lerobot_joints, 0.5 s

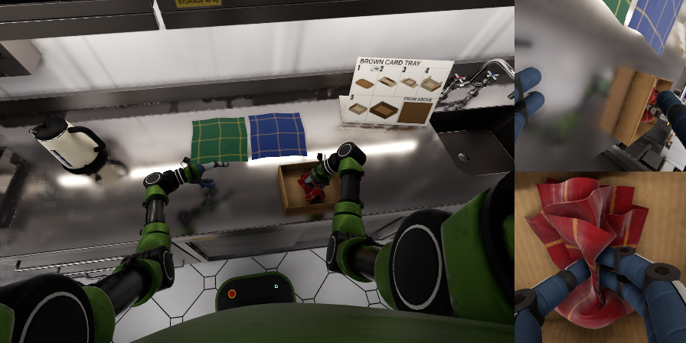R joints 23 8 80 38 -100 71, 484 -318 37, 2 0 -100, -4 -100 0, 1, tips 0 -15 145, 12 2 146, -12 3 146. L joints 9 12 59 93 -82 71, 570 84 86, 23 -73 -65, 20 -61 76, 100, tips 0 59 145, 12 -58 147, -12 -57 147. Torso joints 840. Base. Camera 99 -10 928, 48 -7 -88, -15 -99 0
{"right_j1.pos": 23.1, "right_j2.pos": 7.6, "right_j3.pos": 79.7, "right_j4.pos": 38.2, "right_j5.pos": -99.9, "right_j6.pos": 71.2, "right_grip.pos": 0, "right_thumb_x.pos": 0.0, "right_thumb_y.pos": -14.8, "right_thumb_z.pos": 144.6, "right_index_x.pos": 11.5, "right_index_y.pos": 2.3, "right_index_z.pos": 146.3, "right_middle_x.pos": -11.5, "right_middle_y.pos": 3.3, "right_middle_z.pos": 145.7, "left_j1.pos": 9.3, "left_j2.pos": 11.9, "left_j3.pos": 59.4, "left_j4.pos": 92.5, "left_j5.pos": -81.7, "left_j6.pos": 71.2, "left_grip.pos": 79, "left_thumb_x.pos": 0.0, "left_thumb_y.pos": 59.3, "left_thumb_z.pos": 145.3, "left_index_x.pos": 11.5, "left_index_y.pos": -58.2, "left_index_z.pos": 146.6, "left_middle_x.pos": -11.5, "left_middle_y.pos": -57.4, "left_middle_z.pos": 146.9, "t1.pos": 840.1, "forward.pos": 0.0, "left.pos": 0.0, "turn_left.pos": 0.0}

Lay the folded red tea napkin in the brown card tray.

{"right_j1.pos": 23.8, "right_j2.pos": 8.7, "right_j3.pos": 76.8, "right_j4.pos": 37.7, "right_j5.pos": -99.6, "right_j6.pos": 69.5, "right_grip.pos": 0, "right_thumb_x.pos": 0.0, "right_thumb_y.pos": 13.3, "right_thumb_z.pos": 128.3, "right_index_x.pos": 11.5, "right_index_y.pos": -20.6, "right_index_z.pos": 132.7, "right_middle_x.pos": -11.5, "right_middle_y.pos": -17.3, "right_middle_z.pos": 133.3, "left_j1.pos": 9.3, "left_j2.pos": 11.9, "left_j3.pos": 59.4, "left_j4.pos": 92.5, "left_j5.pos": -81.7, "left_j6.pos": 71.2, "left_grip.pos": 80, "left_thumb_x.pos": 0.0, "left_thumb_y.pos": 59.6, "left_thumb_z.pos": 145.4, "left_index_x.pos": 11.5, "left_index_y.pos": -57.5, "left_index_z.pos": 146.3, "left_middle_x.pos": -11.5, "left_middle_y.pos": -57.8, "left_middle_z.pos": 146.8, "t1.pos": 840.1, "forward.pos": 0.1, "left.pos": 0.1, "turn_left.pos": 0.0}
